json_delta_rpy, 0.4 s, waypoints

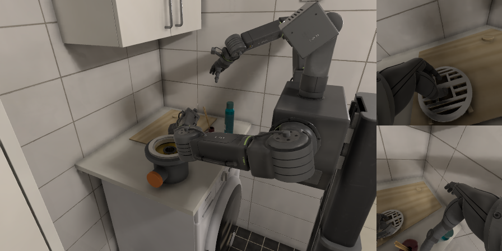R 464 -302 1218, 29 18 -94, 51 -86 0, 81, tips 12 -31 89, 18 110 90, 4 110 91, -10 111 87, -26 105 70. L 604 -189 940, 6 -42 -91, -99 -13 0, 13, tips 13 -21 104, 13 -57 105, 5 -37 63, -8 -34 56, -18 -33 50. Base. Camera 66 705 1538, 42 -78 -46, -89 -46 -3

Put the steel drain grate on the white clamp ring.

{"right": {"position": {"x": -0.1, "y": 0.0, "z": -0.1}, "rotation": {"roll": -0.1, "pitch": 0.0, "yaw": 0.0}, "thumb": {"thumb_x": -0.1, "thumb_y": -0.1, "thumb_z": -0.1}, "middle": {"middle_x": 0.0, "middle_y": 0.0, "middle_z": -0.1}, "ring": {"ring_x": 0.0, "ring_y": -0.6, "ring_z": 0.1}, "little": {"little_x": -0.3, "little_y": 0.1, "little_z": -0.2}}, "left": {"position": {"x": 1.8, "y": 1.2, "z": -1.5}, "rotation": {"roll": 0.0, "pitch": -0.1, "yaw": 0.1}, "thumb": {"thumb_x": -0.4, "thumb_y": -0.1, "thumb_z": 0.0}, "index": {"index_x": -0.2, "index_y": -0.3, "index_z": 0.0}, "ring": {"ring_x": -0.1, "ring_y": -0.1, "ring_z": 0.2}, "little": {"little_x": 0.3, "little_y": 0.0, "little_z": -0.1}}, "base": {"forward": 0.1, "left": 0.0, "turn_left": 0.0}}
